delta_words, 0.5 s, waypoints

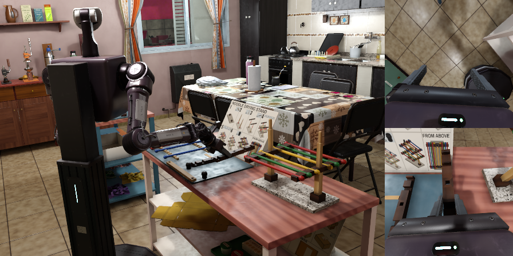R 136 624 1690, 63 70 33, 52 -7 -85, 27. L -765 659 2095, -4 99 15, 93 9 -35, 110. Base. Camera 725, -1 27 96, 100 5 0

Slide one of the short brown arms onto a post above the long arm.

R right 103 up 143 near 48 tipnear 12 cw 14 tipright 15 close 27 L right 0
